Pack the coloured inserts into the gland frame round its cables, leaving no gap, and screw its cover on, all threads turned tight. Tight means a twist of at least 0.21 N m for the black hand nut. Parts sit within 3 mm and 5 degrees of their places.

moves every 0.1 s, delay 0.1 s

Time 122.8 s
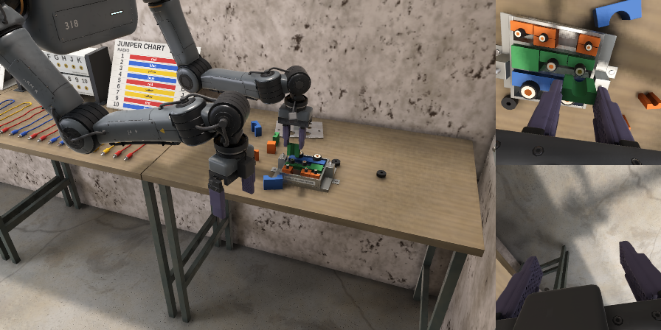C533 R487644429500600500442500419094e404610457 L530669532499600500407500536038e452622570

L500503500
L500505501
L500506501
L500506500
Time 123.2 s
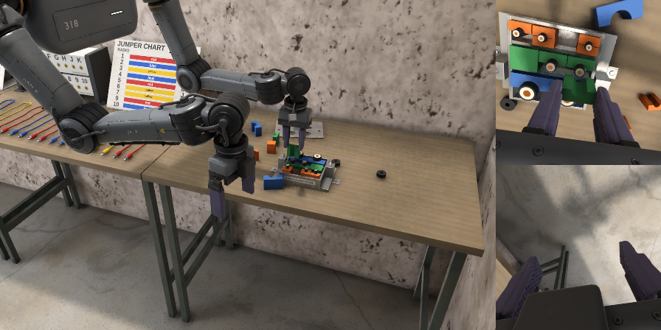C533 R487644429500600500442500419094e404610457 L530670533500600500407500536038e451622569

L499506500
L500505500500500499500
L500505500
L500505499
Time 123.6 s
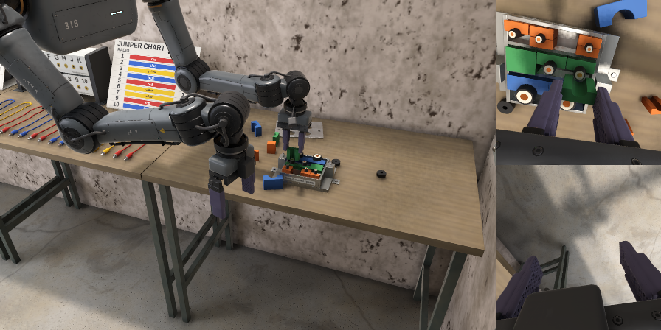C533 R487644429500600500442500419094e404610457 L530673532500600500407500536038e450623568

L500505500
L500504499
L499504498
L499504497
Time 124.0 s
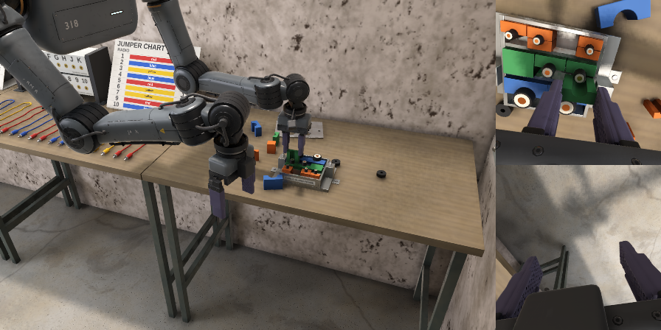C533 R487644429500600500442500419094e404610457 L530675532500600500407500536038e450623567

L500505498
L500506499
L500505500
L500505500
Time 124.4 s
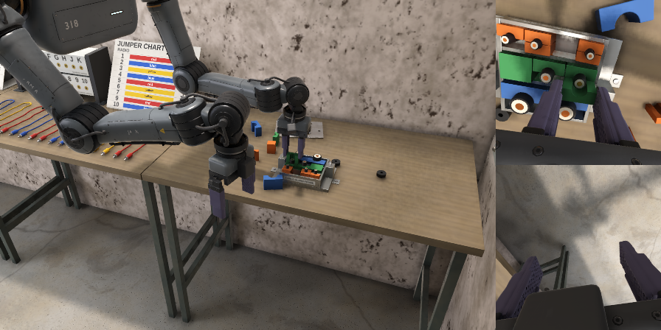C533 R487644429500600500442500419094e404610457 L530677532500600500407500536038e449623566

L500506500
L500506500
L500505500
L500505500
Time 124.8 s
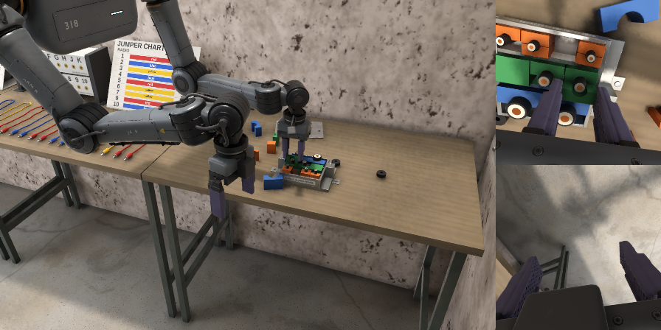C533 R487644429500600500442500419094e404610457 L530680532500600500407500536038e449623564

L500505501
L500505501
L500504500
L500502500
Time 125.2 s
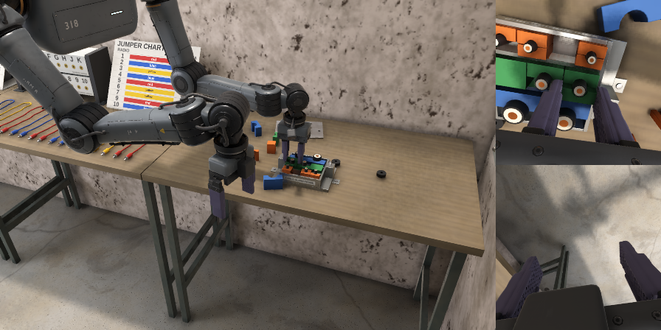C533 R487644429500600500442500419094e404610457 L530682532500600500407500536038e448623563

hold
hold
L500500500500500500510
L500500500500500500505
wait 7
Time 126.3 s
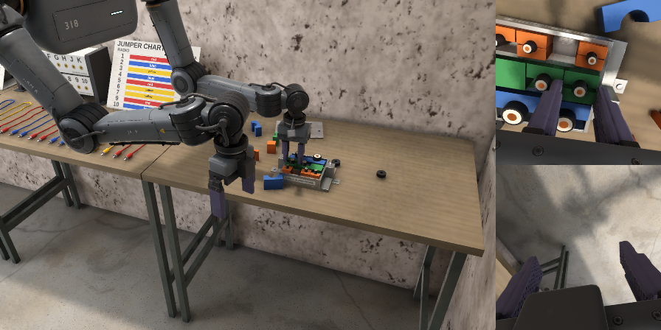C533 R487644429500600500442500419094e404610457 L530682532500600500407500536043e448623563

L500495500
L500488500
L500488500
hold
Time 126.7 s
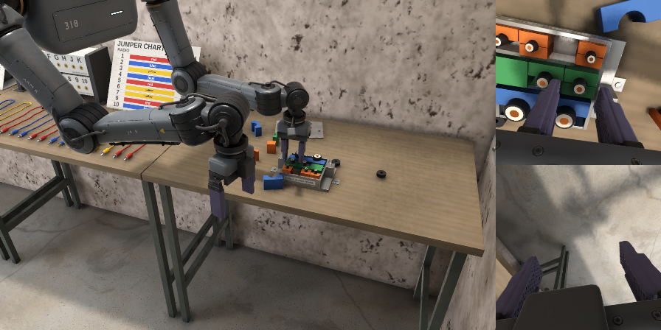C533 R487644429500600500442500419094e404610457 L530680532500600500407500536043e448623564

hold
L500500500
hold
hold
L494498514500506500532
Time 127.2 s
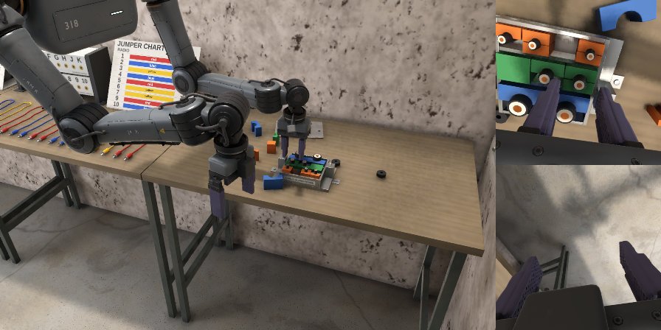C533 R487644429500600500442500419094e404610457 L530678532500600500407500536043e449623565

L486496530500511500500
L480498543500514500500
L477500548500517500500
L476500550500519500500
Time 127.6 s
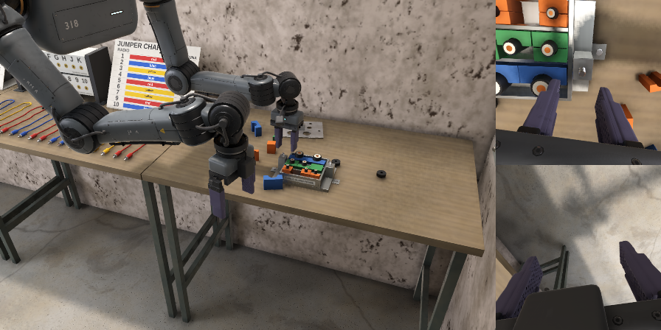C533 R487644429500600500442500419094e404610457 L524677546501600499415501552047e441625572

L476500550501519501500
L477500550501518500500
L477501550500518500500
L476501551500518500500
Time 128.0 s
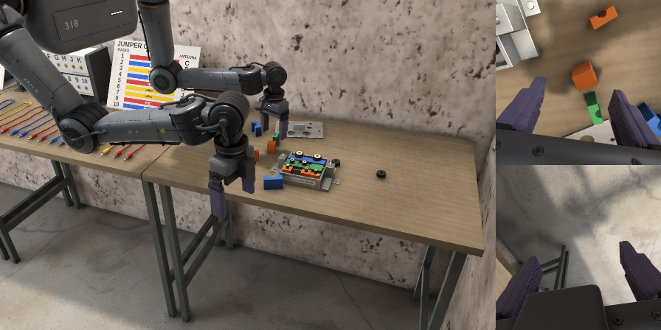C533 R487644429500600500442500419094e404610457 L515677570501600500433501574075e427626577

L477500551501519500500
L477500550501519500500
L477500549500518501500
L481500541500515501500
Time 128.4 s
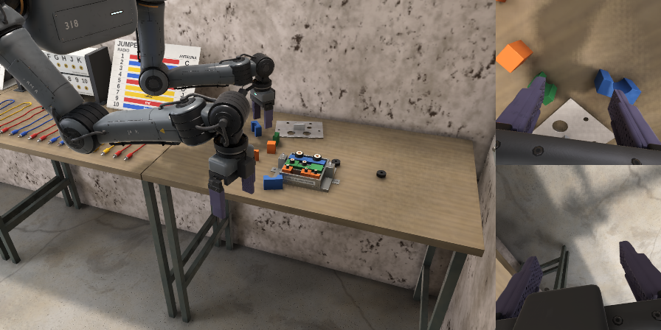C533 R487644429500600500442500419094e404610457 L505677593500600499457501590075e418625573

L487500529501511500500
L493500515
hold
L500500501500500500500
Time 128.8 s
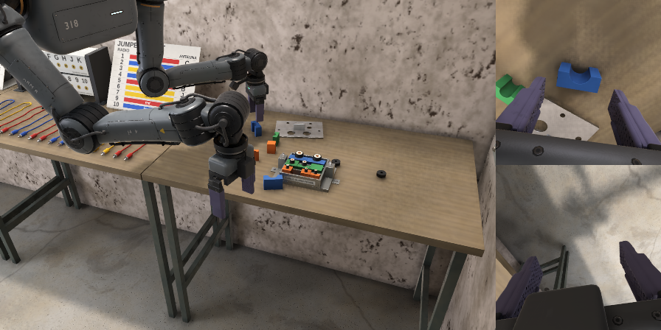C533 R487644429500600500442500419094e404610457 L501677604500600500469500595075e417625570

hold
hold
L501512499
L501523500
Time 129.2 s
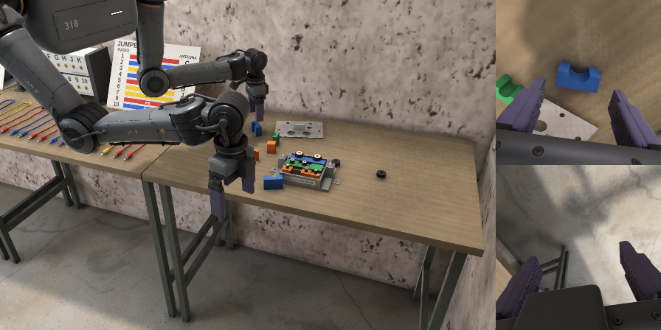C533 R487644429500600500442500419094e404610457 L501678604500600500469500595075e417625570

L501522500
L501516500
L500509500
hold
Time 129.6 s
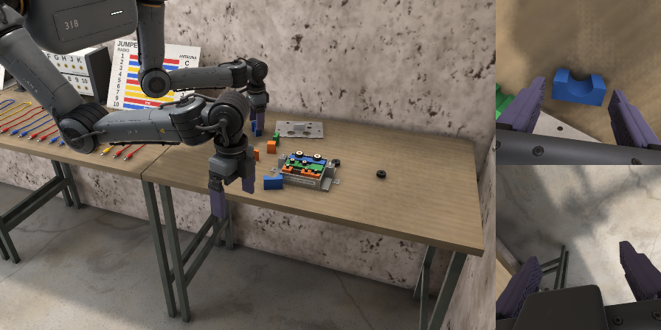C533 R487644429500600500442500419094e404610457 L501687604500600500469500595075e418625568

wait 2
L500500500500500500460
L500500500500500500460
L500500500500500500460
hold
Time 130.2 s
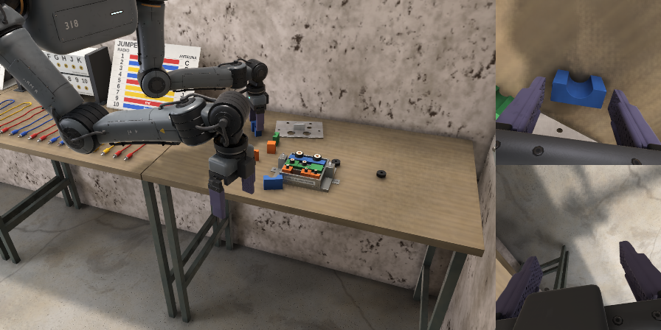C533 R487644429500600500442500419094e404610457 L501687604500600500469500595073e418625568

L500500500500500500460
L500500500500500500490
L501491498500500500490
L504474494500500500490
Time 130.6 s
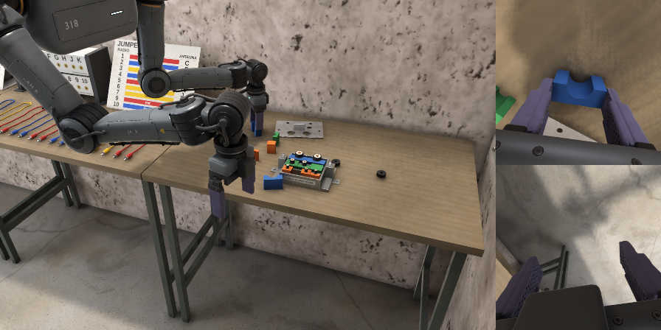C533 R487644429500600500442500419094e404610457 L501687604500600500469500595058e418625568

L511465485500497500500
L519466473500491500500
L525473463500485500500
L528482459500481500500
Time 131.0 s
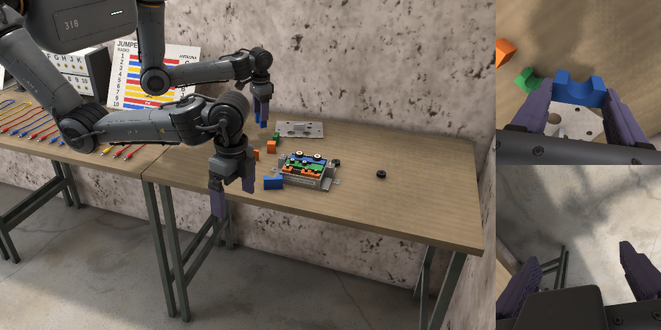C533 R487644429500600500442500419094e404610457 L506673594500600500460500592058e418625573

L530490456499479500500
L532496453499478500500
L533499452500478500500
L533500452500478500500
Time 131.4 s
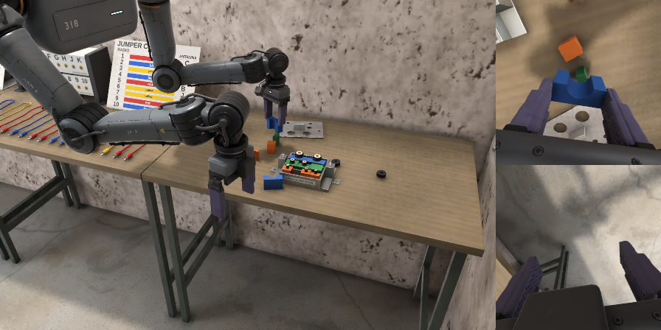C533 R487644429500600500442500419094e404610457 L519669574500600501433499574058e429625579

L533500452499478499500
L533500452499478499500
L529501457500480500500
L523502466500484500500
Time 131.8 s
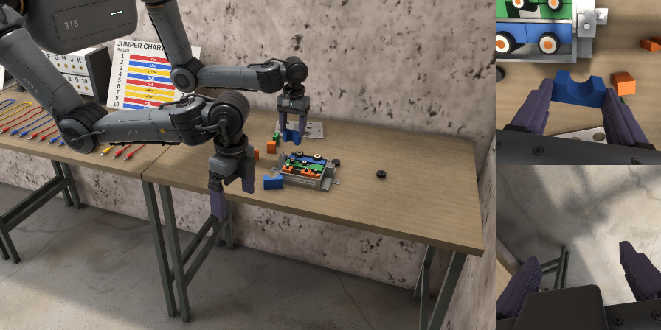C533 R487644429500600500442500419094e404610457 L532669552500600500412500548058e445624575

L515502478499490499500
L506501491
L501500499500499500500
hold
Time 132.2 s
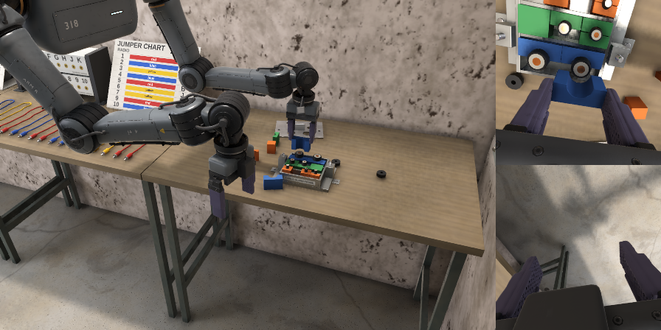C533 R487644429500600500442500419094e404610457 L537670544500600500407500536058e453622570

L500500500
L500502500
L500504500
L500505500
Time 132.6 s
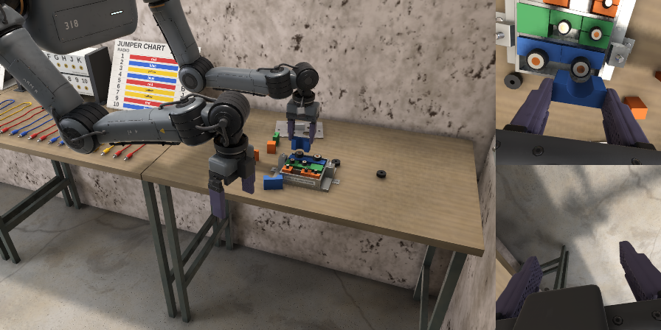C533 R487644429500600500442500419094e404610457 L537670544500600500407500536058e453622570

L499505500
L499505500
L500506499
L500505499
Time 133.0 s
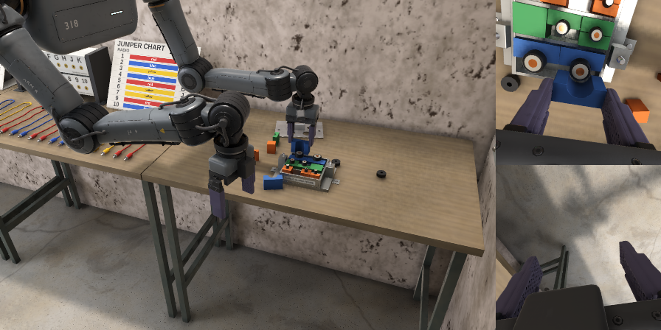C533 R487644429500600500442500419094e404610457 L537673544500600500407500536058e453622569

L500505500
L500505500
L500504498
L499503497
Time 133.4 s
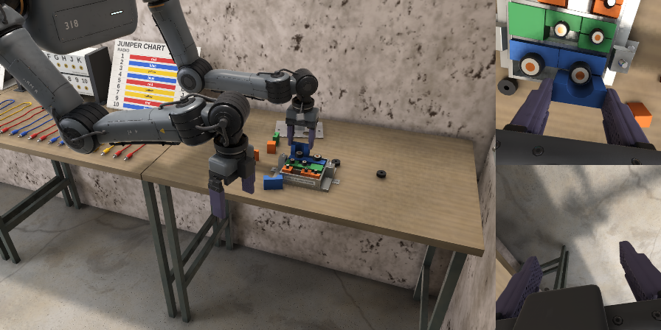C533 R487644429500600500442500419094e404610457 L537675543500600500407500536058e452622568

L499504498
L500505500
L500506500
L500506500
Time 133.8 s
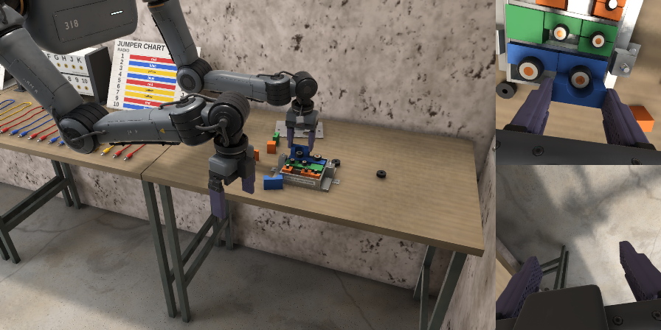C533 R487644429500600500442500419094e404610457 L537677543500600500407500536058e452622567

L500505500
L500505500
L500505500
L500505500
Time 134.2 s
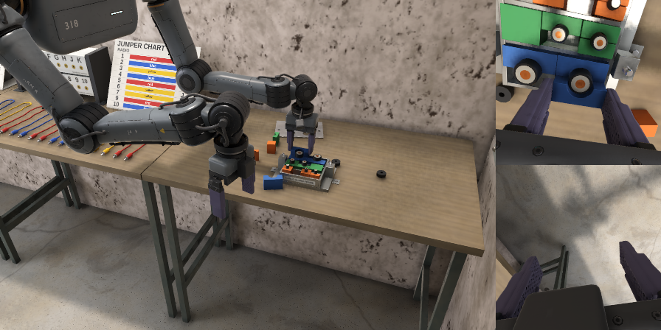C533 R487644429500600500442500419094e404610457 L537680543500600500407500536058e452622566

L500505501
L500505501
L500504500
hold
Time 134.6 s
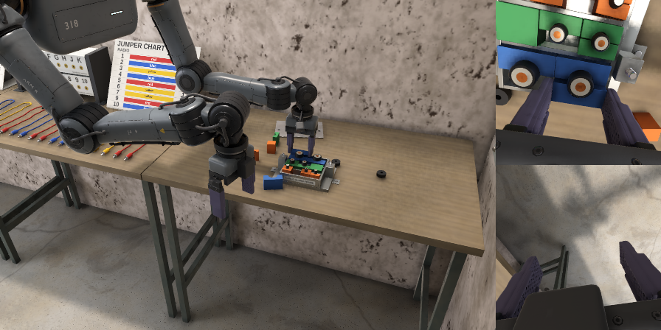C533 R487644429500600500442500419094e404610457 L537682543500600500407500536058e451622565

hold
L500500500500500500510
L500500500500500500505
hold
hold
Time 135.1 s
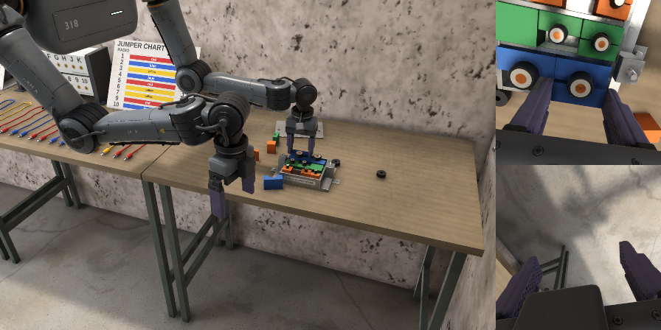C533 R487644429500600500442500419094e404610457 L537682543500600500407500536066e451622564

hold
hold
hold
L500494500
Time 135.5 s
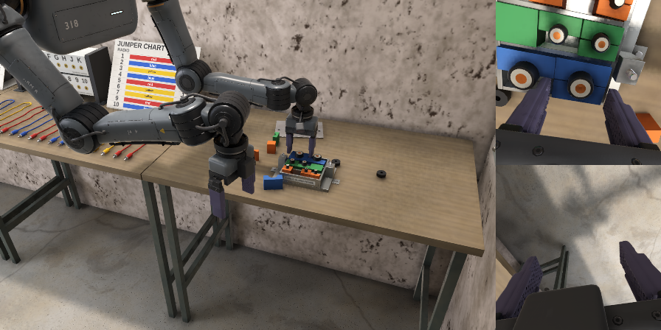C533 R487644429500600500442500419094e404610457 L537682543500600500407500536063e451622564

L500487500
L500489501
hold
L500499500
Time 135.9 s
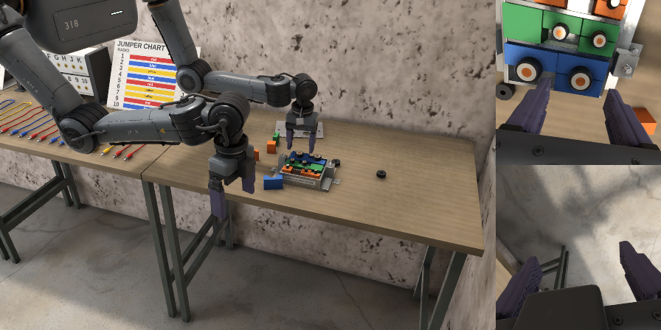C533 R487644429500600500442500419094e404610457 L537678543500600500407500536063e452622566

hold
hold
hold
L490498509500498500482
L480497519500496500500
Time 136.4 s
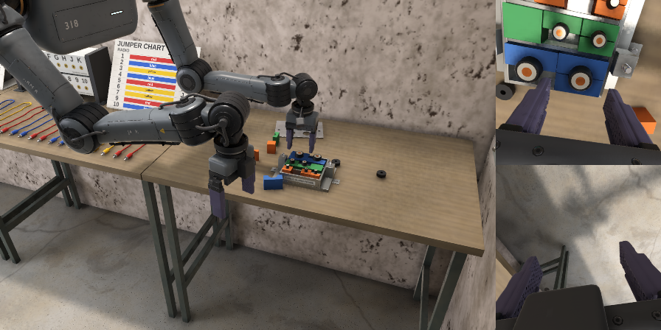C533 R487644429500600500442500419094e404610457 L537678543500600500407500536063e452622566

L472499528500494500500
L468500531500492500500
L466500533500492500500
L467500532500492500500
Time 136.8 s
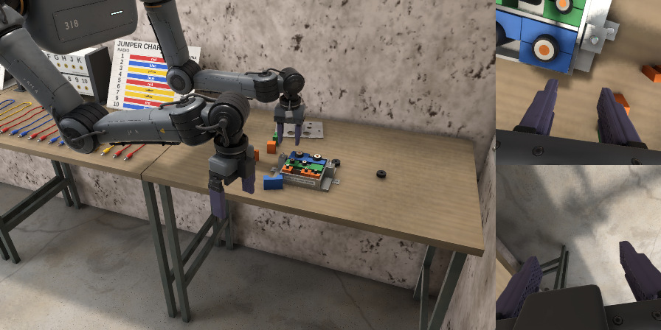C533 R487644429500600500442500419094e404610457 L526677555500600500404500528045e441625574

L472500527500494501500
L480500519500495501500
L490500510
hold
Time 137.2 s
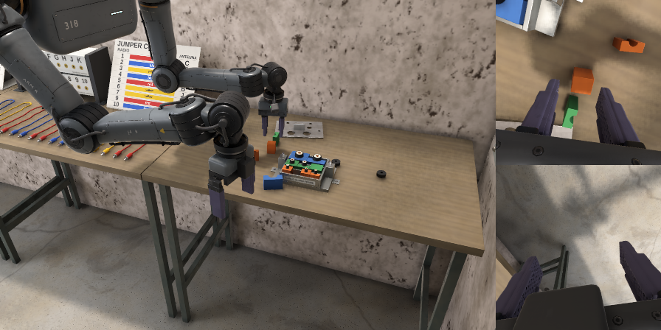C533 R487644429500600500442500419094e404610457 L515677567500600499402500518045e428625579

hold
hold
L501512500501501500500
L501523500501502500500
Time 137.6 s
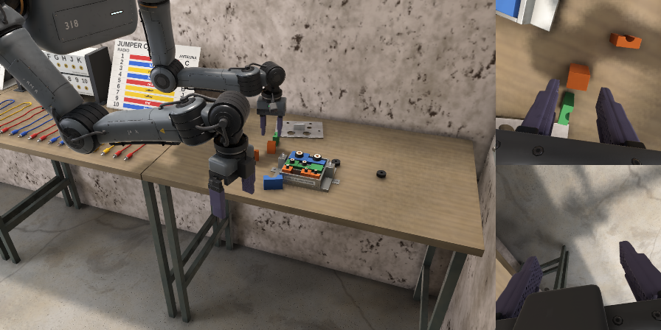C533 R487644429500600500442500419094e404610457 L514677568500600500402500517045e428625580

L500523499
L500517500
L500509501
hold
